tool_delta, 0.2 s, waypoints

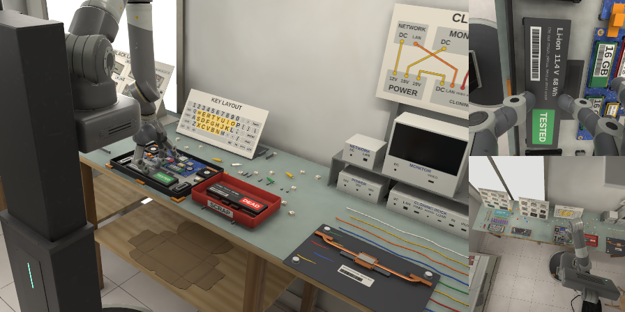R -249 721 1335, 5 100 5, 62 -7 79, 30, tips 0 -28 176, 30 94 176, 0 26 179, -30 95 177. Base. Camera 768, 2 45 89, 100 -6 0

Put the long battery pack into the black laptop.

R499499503506500500486t500537482m500449469r500500500 B500500500
